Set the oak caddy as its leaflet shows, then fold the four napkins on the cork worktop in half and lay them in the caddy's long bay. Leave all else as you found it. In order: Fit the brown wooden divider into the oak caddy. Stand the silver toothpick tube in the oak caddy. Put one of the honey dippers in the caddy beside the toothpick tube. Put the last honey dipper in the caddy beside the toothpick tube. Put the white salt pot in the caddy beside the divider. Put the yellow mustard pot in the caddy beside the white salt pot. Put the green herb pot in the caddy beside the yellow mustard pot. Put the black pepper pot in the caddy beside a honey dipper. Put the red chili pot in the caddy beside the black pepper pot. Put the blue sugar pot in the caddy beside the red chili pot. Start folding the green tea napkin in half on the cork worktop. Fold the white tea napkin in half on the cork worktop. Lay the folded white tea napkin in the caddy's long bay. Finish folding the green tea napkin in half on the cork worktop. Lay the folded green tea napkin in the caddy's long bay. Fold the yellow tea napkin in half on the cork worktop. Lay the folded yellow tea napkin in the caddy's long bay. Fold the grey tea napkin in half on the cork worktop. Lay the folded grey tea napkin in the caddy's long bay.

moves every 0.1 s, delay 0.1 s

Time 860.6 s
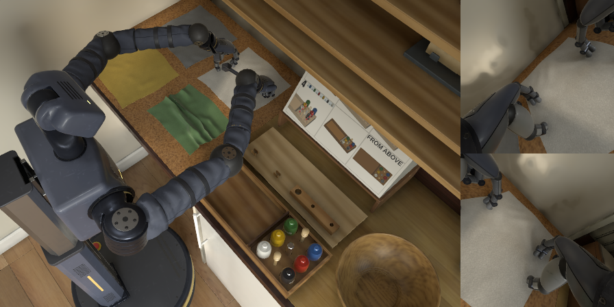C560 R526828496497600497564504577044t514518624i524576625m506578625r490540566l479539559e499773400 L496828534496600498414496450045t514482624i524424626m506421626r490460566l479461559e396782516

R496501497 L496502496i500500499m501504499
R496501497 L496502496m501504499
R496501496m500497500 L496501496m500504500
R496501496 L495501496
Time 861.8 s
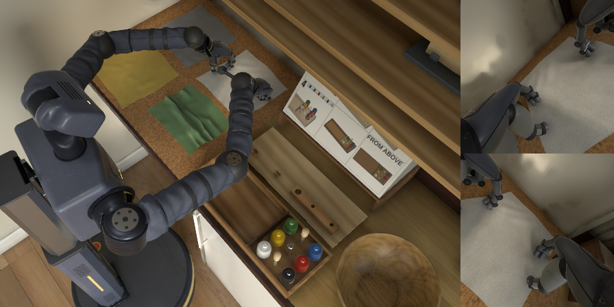C560 R523828494497600497564504577044t514518624i524576625m506577626r490540566l479539559e502773396 L493828531496600498414496450043t514482624i524424625m506424625r490460566l479461559e393782517

L499502500
hold
R499502500500500500500 L499502499500500500500
R499502500501500499500 L498502499501500499500
R499503499502500499500 L498502499501500498500
R499503499502500499500 L498502499501500498500
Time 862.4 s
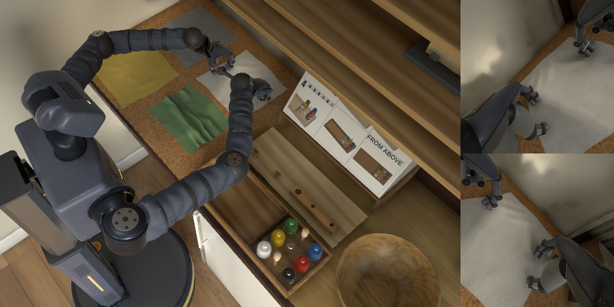C560 R523828494499600498564502577043t514518624i524576625m506575626r490540566l479539559e502773395 L493828531498600499413498450043t514482624i524424625m506424625r490460566l479461559e392782517

R499503499502500499500 L499502500501500498500
R499503499501500499500m500498499 L500502500501500498500m501502499
hold
R500502500500500500500 Lt501501500m501500500
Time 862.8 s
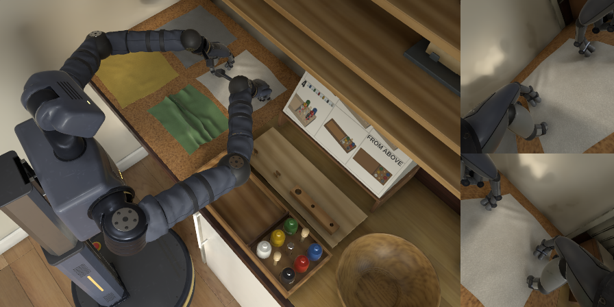C560 R523829493501600501564499577041t514519624i524576625m506574625r490540566l479539559e503774393 L492828531501600501413501450042t514482624i524424625m507426625r490460566l479461559e390783517

Rm500501500 L500502500m500498500
Ri500501500m500500501 Lt501501500i500499500m499499500
Rt501500500 Lt501496500i500502500m499502500r500500499
Rt501504500i500498500m500498500r500500499l500500499 Lt501492499i500504500m500505500r500500497l501499498
Rt501509499i500495500m500496499r500500497l500500497 Lt501488498i499506499m500506499
Rt501508499 Lt501490499r500500497l501500497
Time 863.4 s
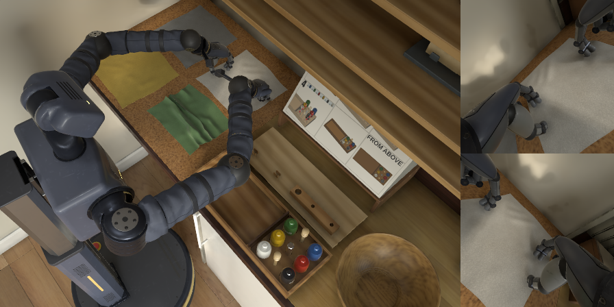C560 R523828493501600501564499577038t514520624i524575625m506572625r490540565l479539558e503774393 L492828530501600500413501450033t515476623i524427625m506429625r490460564l479461558e390783517

Rt501512498i500495499m500494498r500500497l501501497 Li500503500r500500497l500500497
Rt501508499i500497500m500496499r500500497l501501498 Lt500500501m500501501r500500497
Rt501507499i500497500l501501498 Lt500502501
Rt500503500r500500497l500500498 Lt500503501m500499501r499500500l501500500
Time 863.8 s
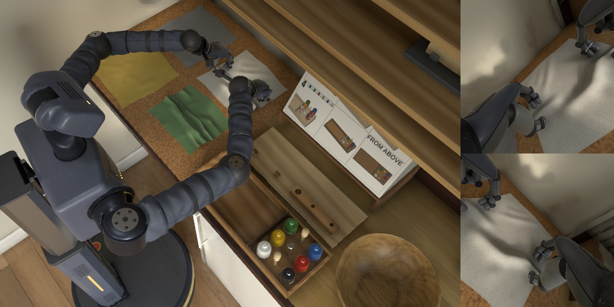C560 R523829493501600501564499577025t515529623i524570625m506567624r490540561l479540555e503774393 L492829530501600501413501450026t516471623i523429625m506432625r490460561l479460555e390783517

Rm500499501l500500498 Lt499504500r500500503l500500502
Rt500499501r500501498l500501498 Lt499506501m500498501r500500504l500500504
R501501501t500501500i500498500m500499500l500501500 L501502501t499504501i500502500m500500501r500500505l500500504
Rm500499500r500502500 Lt500498500i500501500m500501500r500500503
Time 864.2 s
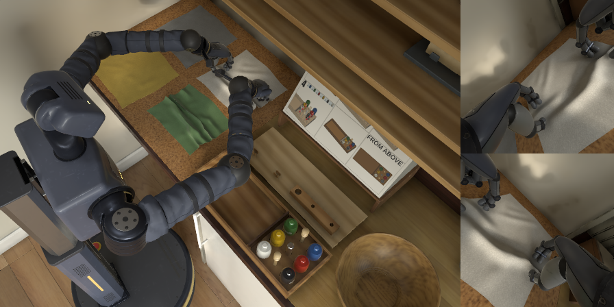C560 R523829494501600501564499577023t516530623i524569625m506566624r490540559l479541553e503774394 L492828531501600501413501450028t515474624i524429625m506432625r490460565l479461559e390783517

R501502501i500498500m500498500 L501502502t500493499i500502500m500503499r500499499l500500499
R502502502t500505499i500497499m500497499r499501499 L502502502501500499500t501486497i499505499m500506498r500500497l500500497
R502502502501500500500t500507499i499496499m500496499l500500499 Lt501484496i499507499m500507498l501500497
Rt501513497i499494499m500495499r500501498 Lt501487496m500506498r500500497l501499498
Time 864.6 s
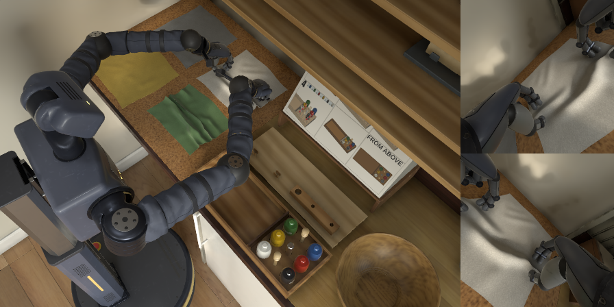C560 R523829494500600501564499577018t515531623i523566624m506563624r490542558l478541553e503774394 L493829531502600501413502450012t516463622i523433624m506437623r490460563l479461557e390783517

R502502501t501512497i499495499m500495499r500501498l500500498 L502501502t501493498i500506499m500504499r500500497l501499498
R502501501500500499500t501510497i500495499m500495499 Lt500496499m500503499l500500498
R501501501i500495499m500496499 Li500504499r500500497l500500498
R501500501l500501499 L500501500t500497500i499504499m500502500l500500498
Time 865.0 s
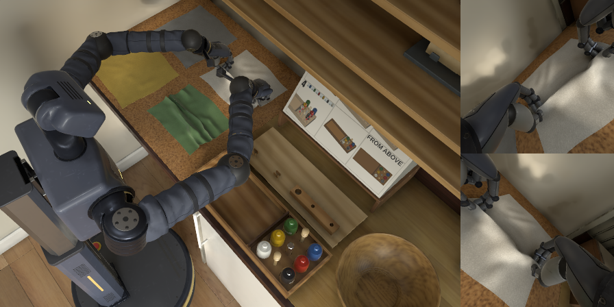C560 R524829494501600502564498577002t517542620i523561623m506558623r490543556l478541551e503774394 L493829532502600501413502450001t517456620i523437624m506442622r490460560l479460555e390783517

Rt500503500i500497500m500498500 L501501501m500502500r500499497l500499498
R501500501501500500500t500504499i500497500m500497500r500501499 L501500501500500499500i500504499m500502500l500499498
R501500501501500499500t500505499i500497500 L501500501t500497499i500504500m500503500
R501501501i499496500m499496499 L501500501t500496499i500504500r499499499l500499499
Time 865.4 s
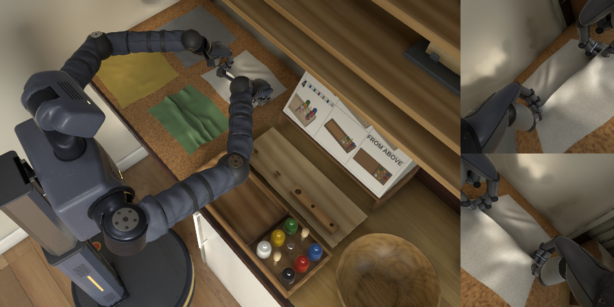C560 R524829495502600503564497577000t517542621i523558624m506556624r490543556l478542551e503774394 L494829532503600501414503450000t516455620i523440623m506443623r490459557l478459552e390783517

R501501501t500506498i499496499m499495498 Ll500499499
R502501501t500507498i499495499 L502501501501500499500t500495498i499504499m500504499r500499499
R502501501501500500500m500495498 Lt500494498r500498499
R502501501t500508497 L501501501i500504499
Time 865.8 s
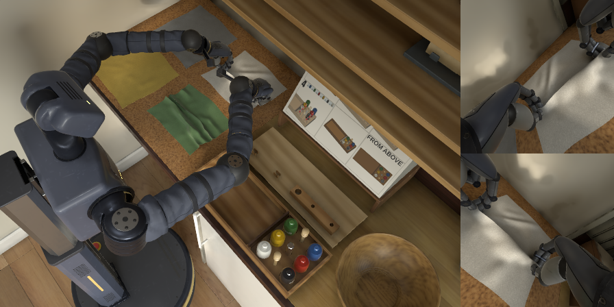C560 R525829495502600503564496577000t517542622i523558625m506556624r490543556l478542551e503774394 L494829532504600502414504450000t516455621i523442624m506444623r490458556l478458551e390784517

Rt500509497i500495498m500494498 L501501501i500504499m499504499
R502501501500500499500 L502501502500500499500
R502501501501500499500 Lt500493497m499505498
Ri499494498 Li499505499m500505498
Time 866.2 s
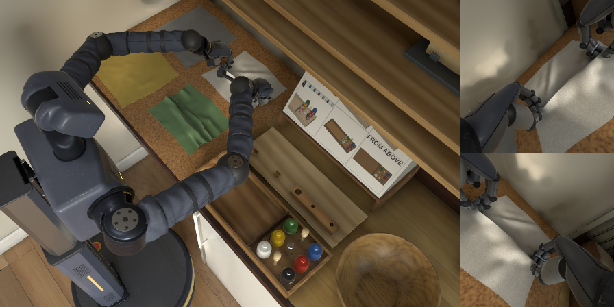C560 R525829495503600504564495577000t517542622i523558625m506555624r490543556l478542551e503775394 L495829532505600502414505450000t516455621i523442624m506444624r490457556l478458551e390784517

R501501501 L501501501501500499500
R502501501500500499500
R502501501501500499500t500509497 L501501502t500492497
hold
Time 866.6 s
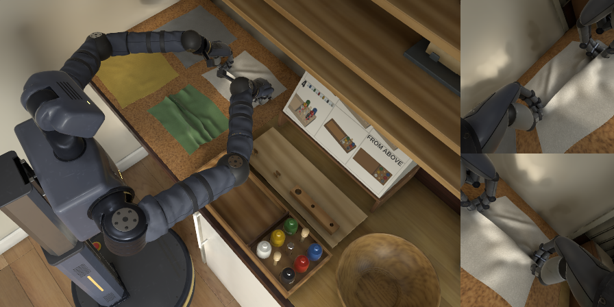C560 R525829496504600505564493577000t517542622i523558625m506555624r490543556l478542551e503775394 L495829533506600503414507450000t516455621i523443625m506445624r490457556l478458551e390784517

R501501501 L502501501501500499500
R502501502501500499500i499493498 L502501501m500505498
hold
Rm500494497 L501501501500500499500
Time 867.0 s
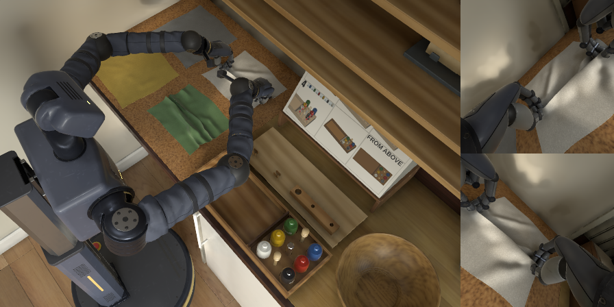C560 R526829496505600506564492577000t517542622i523558625m506555624r490543556l478542551e503775394 L495829533507600504414508450000t516455621i523443625m506445624r490457556l478458551e390784517

Rt500510496 Lt500491497
Li499505498
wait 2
Ri499493497
Rt500509497 Lt500492497
Ri499493498m499494498 Lt500494498i500504498
Rt499508497i499493498 Lt500495498m500504498
Rt499504499i499495499m500497499r500499502l501499502 L501500501500500501500t500498499i500503499m500502499r500501502l500501501
R501500500t498496501i500500499m500503500r500498505 Lt499507501i500499500m500497500r500501504l501502505
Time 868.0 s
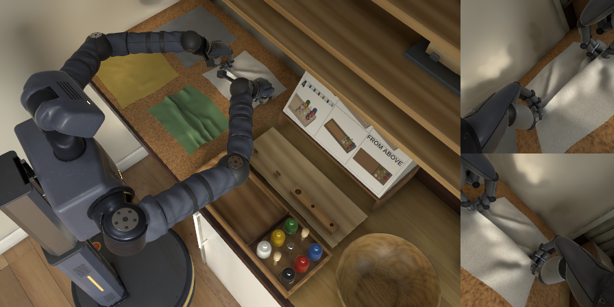C560 R526829496505600506564492577000t517542622i524558625m506555625r490543556l478542551e503775394 L495829533507600504414508450000t516455622i523442624m507445624r490457556l478458551e390784517

Rt498491502i500503500m500506501r500496507l501497506 L501500500t499512503i500496501m500494501r500503507
R500500500t498490502i500504500m500507501r500498507l501498507 Lt498513503i500495501m500493501r500502507l500501504
R500499500499500501500t498487502i500506501m500507501 L500498499t499512502i500495501m500493501r500501505
R500497500t498487502m500504500r500501503l500500503 L500498500t499511501i500496500m500494500r500500502l500500502
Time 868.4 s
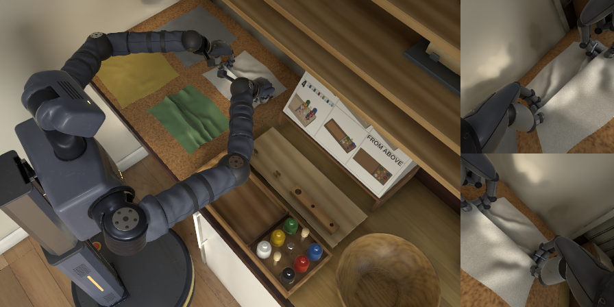C560 R526828496505600506564492577009t516537623i524561625m506561625r490540564l479539558e503774394 L496828533507600504414508450011t515465624i523438625m507439625r490460564l478460556e390784517

R500495501t499485501i500505500m500505500r500500502 L501495501t500512500i500495500m500493500r500500502
R500492501t500491500i500503500m500503500 L501492501t500508500i500497500m500497500l500500502
R501489501i500506500m500506500 L501489501i500495500m500496500
R502488501t501501500i500504500m500504500 L502488501i500495500m500496500
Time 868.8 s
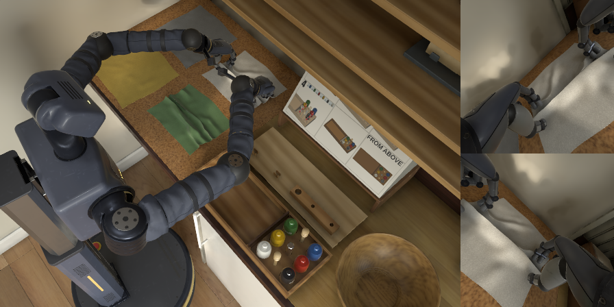C560 R526826497504600505564493577029t514522625i524566625m506566626r490540566l479539559e503773394 L496826534507600504414508450029t515477624i523434625m507432625r490460566l478460558e391783517

R504490503t500499500i500505500m500506500 L504490502t500502500i500494500m500495500l501501501
R505493504i500504500 L505493504499500501500t500503500i500495500m500496500
R507496506t500497500i500504500m500504500 L506496506m500497500
R509498507t500497500i500503500m500503500 L508498507500500500500t500503500i500497500m500497500
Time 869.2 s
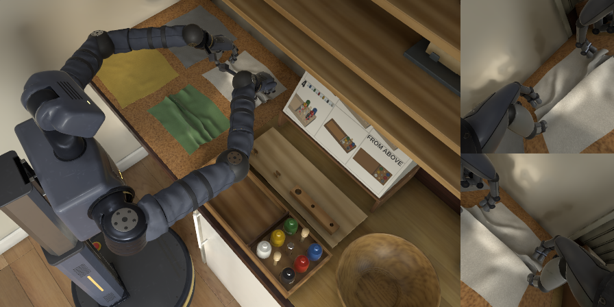C560 R528822498504600505564493577036t515521624i524572625m506572626r490540566l479539559e502771396 L497822535506600504414507450037t515479624i523427625m507428625r490460566l479461559e393782517

R509499508i500502500 L509500507
R509500508t500498500i500502500m500502500 L509501507i500498500m500498500
R508502507 L508502506
R507504505 L506503505
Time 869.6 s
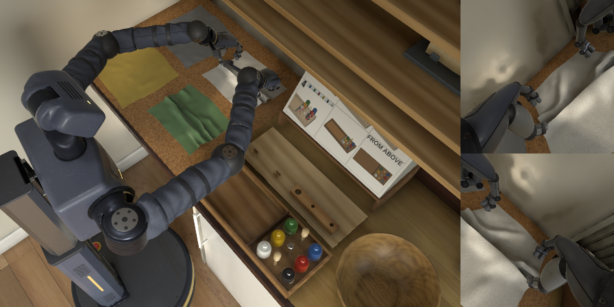C560 R531822501504600505564494577041t515519624i524575625m506575626r490540566l479539559e498771400 L501822538506600503414507450042t514482624i524424625m507425625r490460566l479461559e397782516

R504506503 L504505504
R502506502 L502506502e502499500
R501505501 L501505500
R501504500 L500503500
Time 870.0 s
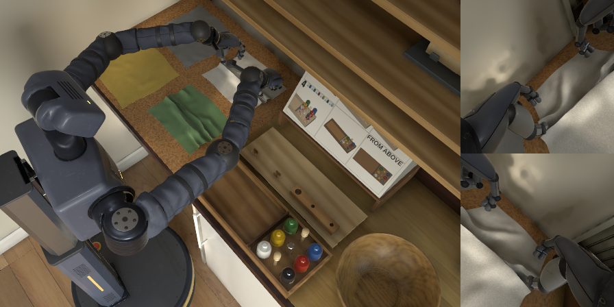C560 R534824503504600505564493577043t515518624i524576625m506576626r490540566l479539559e495771404 L503824539506600503414507450043t514482624i524424625m507424625r490460566l479461559e399782516

hold
hold
hold
L500500500
R499501499 L500501500
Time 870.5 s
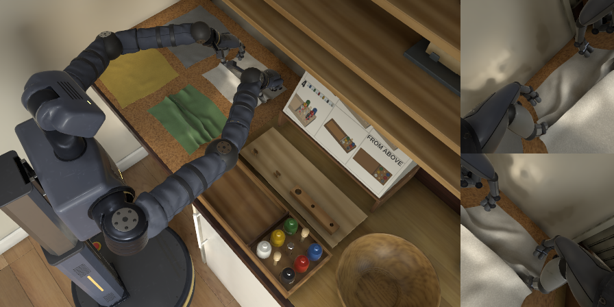C560 R534825503504600505564493577043t515518624i524576625m506576626r490540566l479539559e495772404 L503825540506600504414507450043t514482624i524424625m507424625r490460566l479461559e399782516

R499502499 L500502500
R499504499 L500503499
R499504499 L500504499
R499505499 L500505499
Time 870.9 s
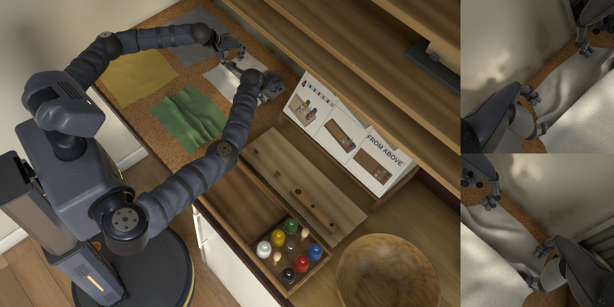C560 R533827502504600505564493577043t515518624i524576625m506576626r490540566l479539559e495773403 L503826539506600504414507450043t514482624i524424625m507424625r490460566l479461559e399782516

R499504499 L499505500
R499504499 L499504500
L500502500
R501502500t501499500 L501502500t501501500
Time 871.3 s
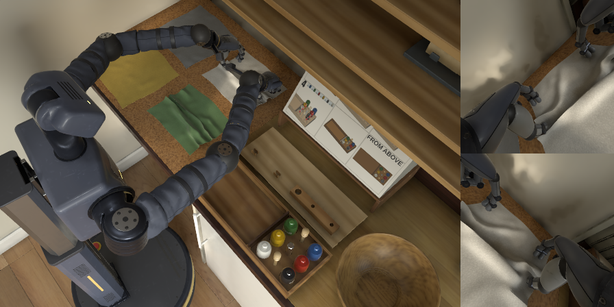C560 R533828502504600505564493577043t515518624i524576625m506576626r490540566l479539559e495773403 L503828539506600504414507450043t515482624i524424625m507424625r490460566l479461559e399783515

R502502501 L502502501
R503502502 L503502502
R503502503 L504502503
R504502503 L504502504
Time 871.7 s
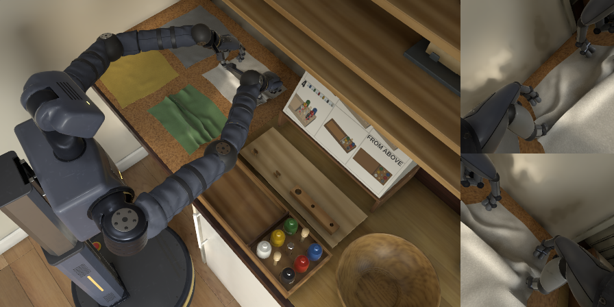C560 R534828502504600505564493577045t515516624i524576625m506576626r490540566l479539559e494773404 L503828540506600503414507450045t515484624i524424625m507424625r490460566l479461559e399783515

R505502504 L504502504
R505502504 L504502504
R504502504t499504500 L504502504t500496500
R504502503t499505500 L504502504t500495500
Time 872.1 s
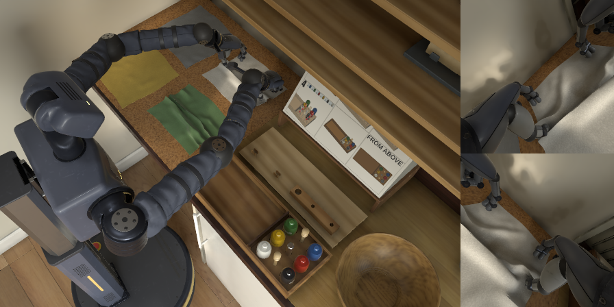C560 R535828504504600505564494577047t516514625i524576625m506576626r490540566l479539559e491773407 L505828541506600503414507450047t516486624i524424625m507424625r490460566l479461559e401783515

R504502503t499506500 L504502503t500494500
Lt500493500
Rt499506499
Rt499506499 Lt500494500
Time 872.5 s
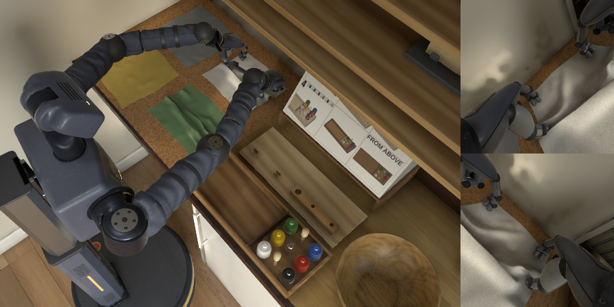C560 R535828504504600505564494577045t515515625i524576625m506576626r490540566l479539559e489773409 L505828541506600503414507450045t515484625i524424625m507424625r490460566l479461559e402783514

Rt500505499 Lt500494500
hold
hold
L501502502t500494499
hold
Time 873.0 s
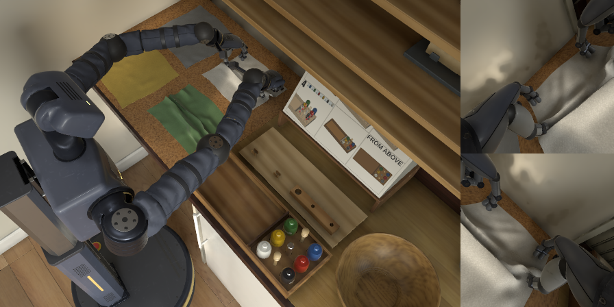C560 R536828504504600505564493577042t515519624i524576625m506576626r490540566l479539559e489773409 L505828541506600503414507450044t515483625i524424625m507424625r490460566l479461559e402783514

Rt500501500 L503502503t500495499
L503502503
L504502504t500498499
R501502501 L504502504
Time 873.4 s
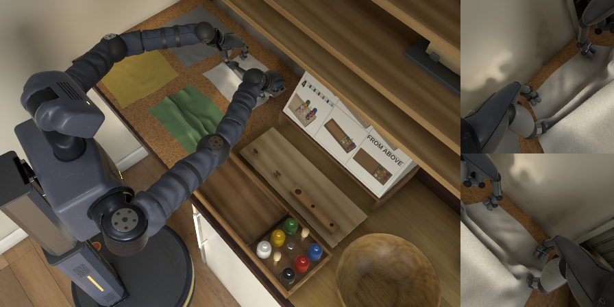C560 R536828504504600505564493577042t515519624i524576625m506576626r490540566l479539559e489773409 L506828542506600503414507450042t515481624i524424625m507424625r490460566l479461559e403783514

Rt499500501 L504502504
L504501503t499498500
L504501503t499499500
L504501503
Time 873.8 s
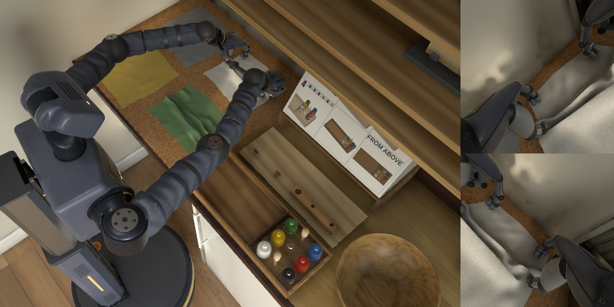C560 R536828504504600505564493577042t515519625i524576625m506576626r490540566l479539559e489773409 L507828543506600503414507450042t515481624i524424625m507424625r490460566l479461559e405782513

hold
Rt500500499 L502502502t500499500
hold
Rt500499500
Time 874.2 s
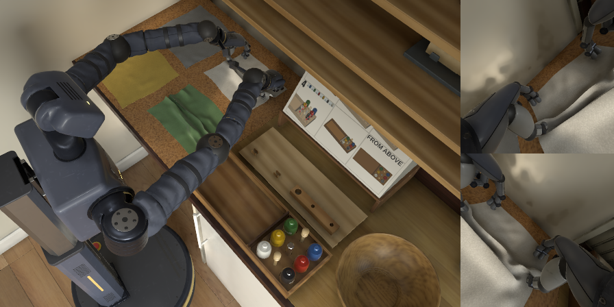C560 R536828504504600505564493577042t515519625i524576625m506576626r490540566l479539559e489773409 L508828544506600503414507450043t515482624i524424625m507424625r490460566l479461559e406782513

hold
Lt499498500
Rt499499500 Lt499498501
R499502499 L498502499
R496502497t499498500 L495502497
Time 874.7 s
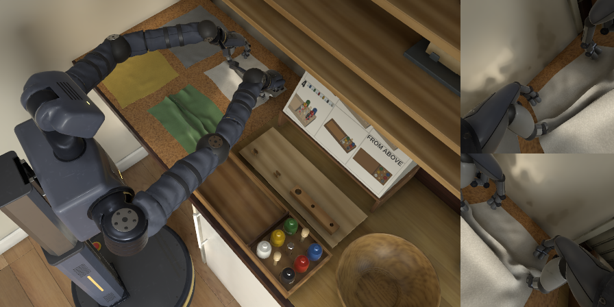C560 R535828504504600505564493577042t515519624i524576625m506576626r490540566l479539559e490773408 L508828544506600503414507450043t515481625i524424625m507424625r490460566l479461559e406782513

R495502495501500499500 L494502495
R495502495t500496500 L493502494501500499500
R494502495 L493502494t500505500
R493502495t500494501 L493502495t501506500
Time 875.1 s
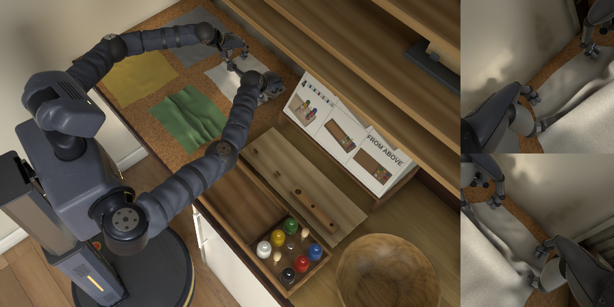C560 R534828502505600506564492577040t514521624i524576625m506576626r490540566l479539559e495774403 L506828542507600505414508450038t514477624i524424625m507424625r490460566l479461559e402783514

R494502495t501493501 L493502495t501508500
R494502495501500500500 L493502494t501508500
R494502495t501492501 L493502494500500499500
R494502494t501492501e507504491 L493502494t500506500
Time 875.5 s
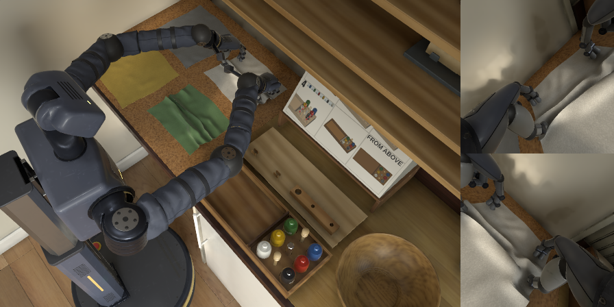C560 R531828501505600507564491577041t515520624i524576625m506576626r490540566l479539559e499774399 L503828540508600505414509450042t515481624i524424625m507424625r490460566l479461559e398784515

R494502495500500499500t501492501e505506492 L493502494
R494502495t501492501e505504492 L493502495
R493502495t501492500 L493502495t501506501
R494503495 L493502494500500500500
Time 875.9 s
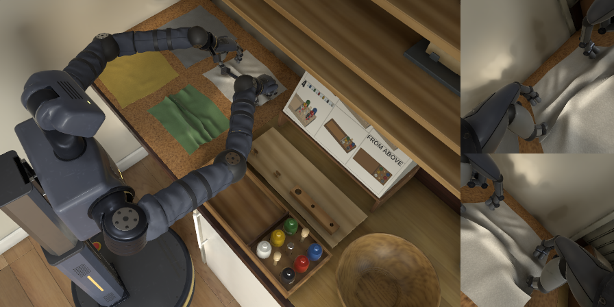C560 R529828499506600508564490577043t515518625i524576625m506576626r490540566l479539559e501775397 L501828538508600505414510450043t515482624i524424625m507424625r490460566l479461559e396784516

R494503495501500500500 L493502494501500499500
R494502495 L493502495
L495502496
hold
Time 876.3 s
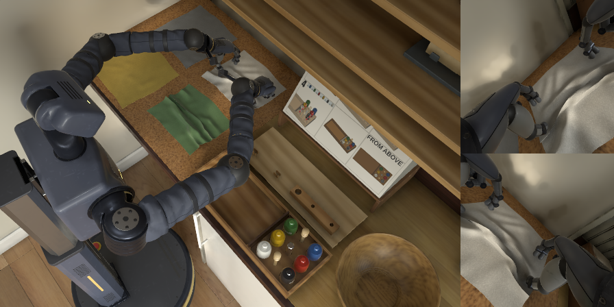C560 R527828497506599509564489576045t516516624i524576625m506576626r490540566l479539559e503775394 L498828536509599506414511450044t515483624i524424625m507424625r490460566l479461559e392784517

Rt500494501
Rt500499501i500499500m500499500 Lt500503500
Rt500503500i500497500m500497499r500500499 Lt500496500i500502500m500502500r500500499
Rm500497500r500501500 Lt500490499i500505500m500505499r500500497l500500498
R499503500t500504500m500498500 Lt501485497i499507499m499507498l501500497
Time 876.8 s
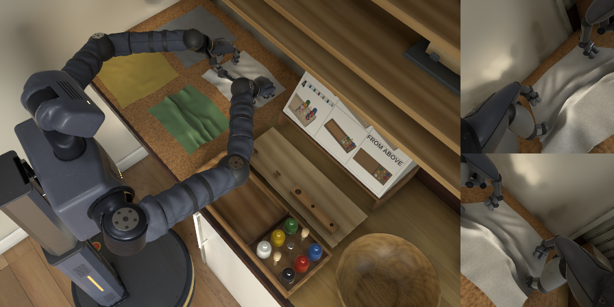C560 R527828497506599508564490576041t515518624i524574625m506574625r490540566l479539559e503775394 L498828535509599506414511450041t515481624i524425625m507425625r490460566l479461559e392784517

Rt500510499i500496499m500496499r500500498l500500498 Lt501483496i499508498m499508498r500500497
Rt500502500i500498500m500499500r500499500l501500500 Lt500505501i500499500m500498501r500500502l500500502
Rt501501500i500501500l500500501 Lt499509502m500497502
R500502500t501504499i500499500m500498500r500500501l500500501 L500500500i501497502m500497502r500500502l500500502
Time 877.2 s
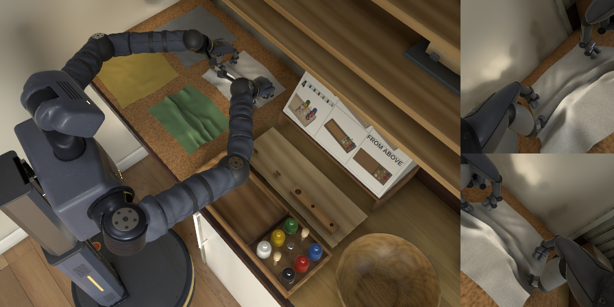C560 R527828497506599508564490577036t515521624i524571625m506572625r490540566l479539559e503775393 L498828535509599506414511450030t515474623i523429625m506428625r490460565l479461559e392784516

R499502499t500503500i500498500m500498500 L499501499t500502501i501502501m500502501
R499502499t501504500 L498501499t500497500i500501500m500502499
R499502499501500499500t500502500i500498500m500498500 L498501499t501491499i500504499m500505499r500499498l500500498
R499502499t501502500 L498502499500500499500t501486497i499506498m500507498r500500497l501500497
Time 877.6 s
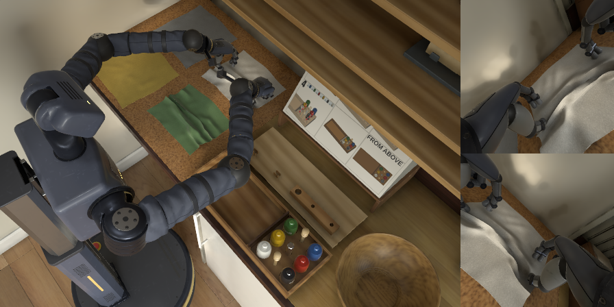C560 R526828496507599509564489576031t514524624i524569625m506570625r490540566l479539559e503775393 L497828535509599506414511450027t515472624i524430625m506431625r490460565l479461559e391784517

R499502499t501508499i500496499m500496499r500501498l500500498 L499501499t501489498m500505499r500500497
R499502499t501500500i500501500m500501500r499500500l501500500 L499500499t501490497i499505499m500505498r500500497l501499497
R499502499501501499500t501505499i500498499m500498499r500500499 L499500498t499510503i501498502m500498502r500500503l500500503
R499502499t501501501i500499501m500499501r500500501l500500501 L499501498501500499500i501498502r500499503l500500503
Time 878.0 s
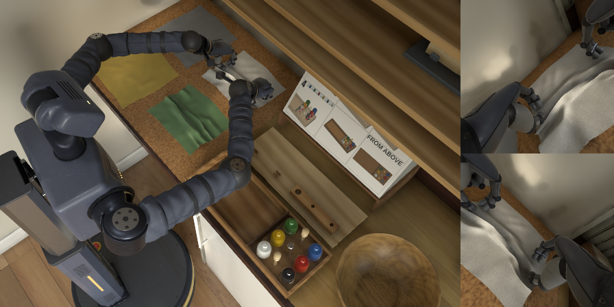C560 R526828496507599509564488576027t515526624i524568625m506568625r490540565l479539559e504776392 L497828534510599506414512450010t516462622i523436624m506436624r490460562l479461556e390785517

R498502499t501503500i500499500m500498500 L499501499l500500504
R498502499t501510498i499496499m500496499r500500498l500500498 L498501499t499507501r500500501l500500501
R498503499t500499500i500499500m500500501r500500501l501500500 L498502499t499507501
Rt501497501i500501501m500501501r500500501l500500501
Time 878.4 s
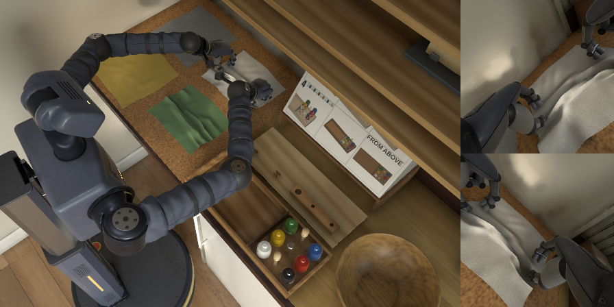C560 R525828495508599510564488576018t515532623i523564624m506565624r490540565l479539558e505776391 L496828534511599507414513450020t515469624i524434626m506434626r490460566l479461559e389785517

Rt501494502 Lt500507502
Rt501493502 Lt500508502
hold
Rt501492502 Lt500509501
R499502500499499501500t501491502 L499503500499500502500t499509501
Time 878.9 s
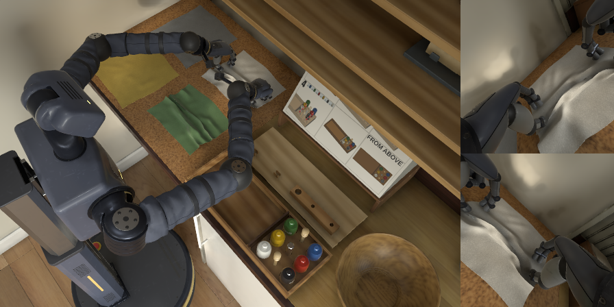C560 R525828495508599510564487576021t515531624i523567626m506566626r490540566l478539560e505776391 L496828534511599507414513450021t515470624i524434626m506434626r491460566l479461559e389785517

R499503500497499502500 L500503500498500503500t499510501
R499503501497500503500t500491502 L500503500498500504500
R499503501496500503500t500490502 L500503500498500505500t499509501
R499503500496500503500 L500503500498500504500
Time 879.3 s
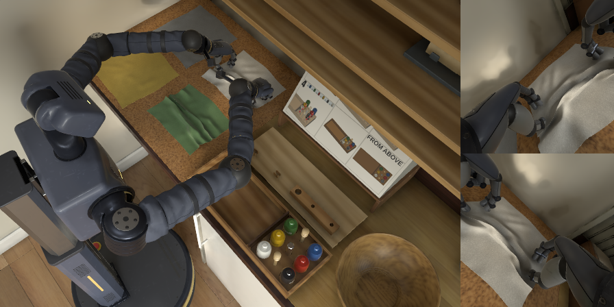C560 R525828495505600507564492576021t515530624i523567626m506566626r490540566l478539560e504775392 L496828534507600504414508450024t515472624i524434626m506434626r491460566l479461559e391784517

R499503500497500503500t500490501 L500503500498500503500
Rt500490501 L499503500
R499503499t500490501
R499503499
